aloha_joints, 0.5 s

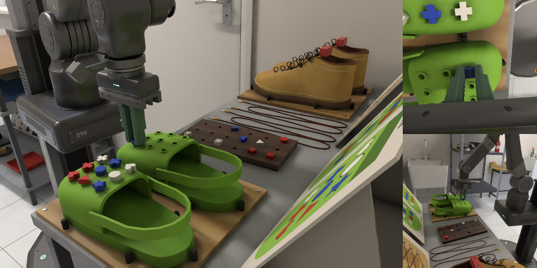R joints 2 32 107 0 41 -101, 441 -78 90, 0 0 -100, -99 -15 0, 14. Torso joints 418. Camera 926 -365 365, -65 61 -45, 70 72 -4
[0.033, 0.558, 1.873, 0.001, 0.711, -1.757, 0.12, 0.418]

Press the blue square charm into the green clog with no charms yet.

[0.034, 0.568, 1.875, 0.001, 0.698, -1.758, 0.00, 0.418]
